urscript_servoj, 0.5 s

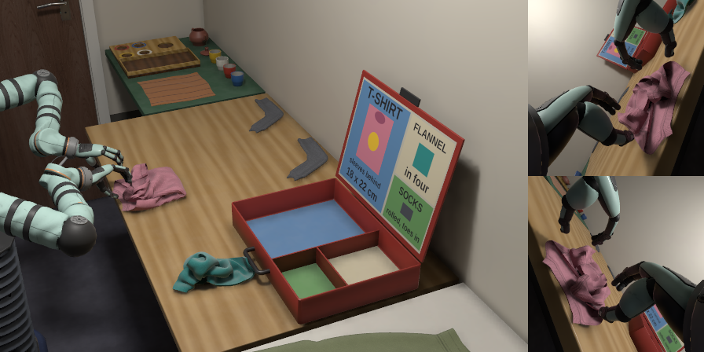R joints 76 57 -69 138 33 -98 102, 524 -77 855, 57 0 -82, 75 40 52, 42, tips 12 12 104, 18 67 105, 4 67 105. L joints 94 53 -87 135 38 -103 118, 525 45 857, 57 0 -82, -75 40 -52, 42, tips 13 -12 105, 18 -67 106, 3 -67 106. Torso joints 123. Base. Camera 272 -1792 1882, 32 80 -51, 92 -38 -2
servoj([1.3230, 0.9912, -1.1992, 2.4019, 0.5774, -1.7188, 1.7836]) # right
rq_move(123) # right
set_thumb([0.012, 0.012, 0.104]) # right
set_index([0.018, 0.067, 0.105]) # right
set_middle([0.004, 0.067, 0.105]) # right
servoj([1.6480, 0.9225, -1.5142, 2.3508, 0.6550, -1.7892, 2.0662]) # left
rq_move(122) # left
set_thumb([0.013, -0.012, 0.105]) # left
set_index([0.018, -0.067, 0.106]) # left
set_middle([0.003, -0.067, 0.106]) # left
set_torso([0.123])
set_base([0.000, 0.000, 0.0000])

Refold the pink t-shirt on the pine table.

servoj([1.4425, 1.0286, -1.1259, 2.3628, 0.9592, -1.6865, 1.7541]) # right
set_thumb([0.012, 0.012, 0.105]) # right
servoj([1.7572, 0.9738, -1.4474, 2.3147, 0.9592, -1.6356, 1.9829]) # left
set_middle([0.003, -0.067, 0.105]) # left
